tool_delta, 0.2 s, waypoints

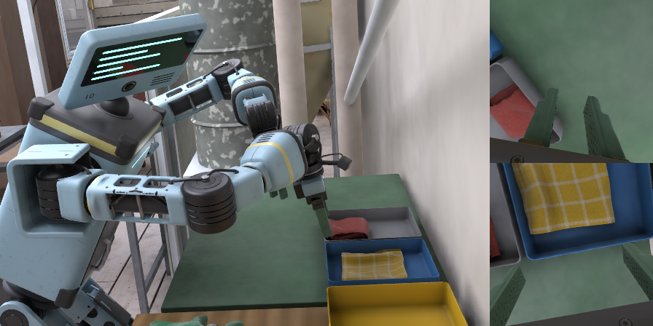R 134 586 1350, 22 97 -1, -6 0 -100, 102. L 34 568 1518, 13 99 -1, -65 9 76, 28. Base. Camera 720, -3 30 95, 100 9 0

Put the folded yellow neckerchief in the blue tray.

R470501488500492502508 L500500500
